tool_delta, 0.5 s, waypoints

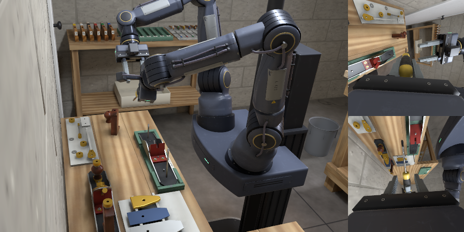R -104 461 1130, 22 68 -69, 95 0 31, 46. L -78 463 1038, -25 60 76, 2 -78 62, 29. Base. Camera 1612, 3 47 88, 100 -6 0

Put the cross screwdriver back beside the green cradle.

R487499505500496500500 L500490509494502477471 B500500500
